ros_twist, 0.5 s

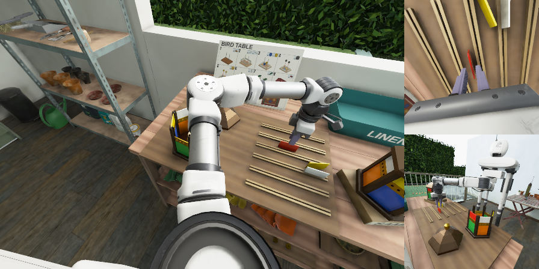R 713 -268 82, 0 0 -100, -97 24 0, 20. Base. Camera 247 14 577, 65 12 -75, 18 -98 0

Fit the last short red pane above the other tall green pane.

twist: {linear: {x: 0.000, y: 0.001, z: -0.054}, angular: {x: 0.00, y: 0.00, z: 0.00}}
gripper: {position: 0.020}
cmd_vel: {linear: {x: 0.000, y: 0.000}, angular: {z: 0.000}}
